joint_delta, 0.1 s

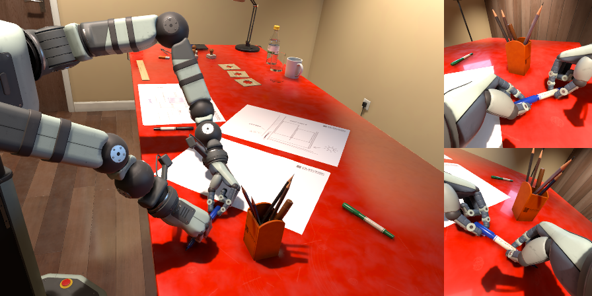R joints 101 -6 53 74 27 12 -3, 573 138 12, -5 42 -91, 100 10 -1, 2, tips 15 29 105, 13 49 105, 6 38 53, -9 36 48. L joints 112 42 12 94 -28 0 -15, 569 217 13, 6 -72 -69, -100 -8 0, 3, tips 14 -27 105, 14 -49 105, 5 -38 54, -8 -36 48. Torso joints 784. Camera 845 -316 525, -40 77 -50, 87 50 7

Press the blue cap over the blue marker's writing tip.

R500501499501501500500498t499514495i502487495m500500500r500500500 L504509492497497490496497t500485495i502514495m500500499r500500500
